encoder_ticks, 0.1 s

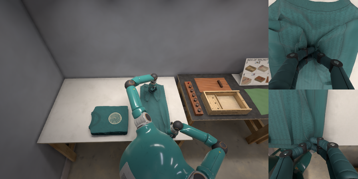R joints 101 20 -74 119 -101 90 -26, 262 90 25, -5 7 -100, 83 -56 -8, 0, tips 0 -13 143, 12 -1 145, -12 -2 144. L joints 69 100 -61 83 -79 71 -31, 472 565 32, 5 2 -100, 82 -57 3, 0, tips 0 7 145, 12 -4 146, -12 -4 146. Torso joints 404. Base. Camera -247 -117 1201, 37 53 -76, 82 -58 -1
3202,2271,1207,3402,901,3077,1750,0,0,-13,143,12,-1,145,-12,-2,144,2835,3181,1356,2997,1153,2853,1690,0,0,7,145,12,-4,146,-12,-4,146,404,0,0,2048

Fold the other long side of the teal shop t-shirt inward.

3201,2274,1207,3400,900,3076,1745,0,0,13,128,12,-22,131,-12,-22,132,2835,3181,1356,2997,1153,2853,1690,0,0,-24,124,12,22,131,-12,20,132,403,0,0,2048
